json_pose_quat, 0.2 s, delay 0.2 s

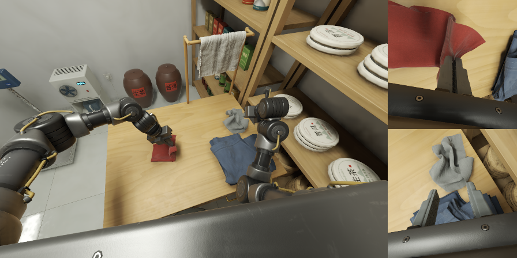R 540 -356 1021, 56 -12 -82, -17 -99 3, 45. L 509 56 896, -3 -39 -92, -6 -92 39, 3. Base. Head -9 54. Camera 122 -11 1547, 58 -9 -81, -15 -99 0
{"right": {"position": [0.540, -0.356, 1.021], "rotation": [0.039, 0.950, -0.076, 0.300], "gripper": 0.045}, "left": {"position": [0.509, 0.056, 0.896], "rotation": [0.200, 0.979, -0.033, -0.010], "gripper": 0.003}, "base": [0.000, 0.000, 0.000], "head": [-0.149, 0.949]}

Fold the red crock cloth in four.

{"left": {"position": [0.511, 0.081, 0.886], "rotation": [0.258, 0.965, -0.037, -0.010], "gripper": 0.000}, "head": [-0.151, 0.949]}
